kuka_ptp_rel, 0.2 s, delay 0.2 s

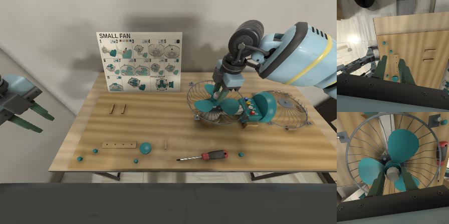R joints 115 40 -81 98 -93 96 -37, 536 -198 164, 0 1 -100, -100 -8 0, 41. L joints 115 79 -69 130 100 -103 -55, 370 353 226, 0 0 -100, 96 -29 0, 29. Torso joints 367. Base. Head 0 55. Camera 201 0 518, 58 0 -82, 0 -100 0

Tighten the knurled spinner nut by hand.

R: PTP_REL {A1 0.09, A2 -0.46, A3 -0.13, A4 -0.45, A5 0.04, A6 0.57, A7 -25.56}
L: PTP_REL {A1 -0.02, A2 0.01, A3 -0.02, A4 -0.05, A5 -0.02, A6 0.02, A7 -0.06}
